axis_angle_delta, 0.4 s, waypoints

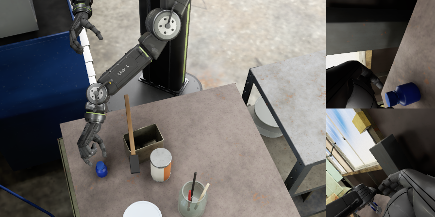R 410 -11 339, 37 90 -24, 92 -38 0, 62, tips 13 2 104, 18 76 105, 3 77 105, -10 77 102, -24 78 90. L 691 166 170, 34 67 -66, -89 45 0, 24, tips 13 -15 105, 13 -65 106, 5 -37 62, -8 -34 55, -18 -32 50. Camera 1146 614 1349, -50 -25 -83, -45 89 1

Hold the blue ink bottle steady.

right position: 0.0 0.0 0.0; gripper: 6.1; thumb: 0.0 0.0 0.1; index: 0.0 0.1 0.1; ring: 0.0 0.0 0.0; little: 0.0 0.0 0.0
left position: 0.7 1.3 -1.3; rotation: -0.59 0.12 -0.80 0.1; gripper: 2.2; thumb: 0.0 -0.1 0.0; index: 0.0 0.1 0.0; middle: 0.0 0.0 0.1; ring: -0.1 0.0 0.0; little: 0.0 0.0 0.0
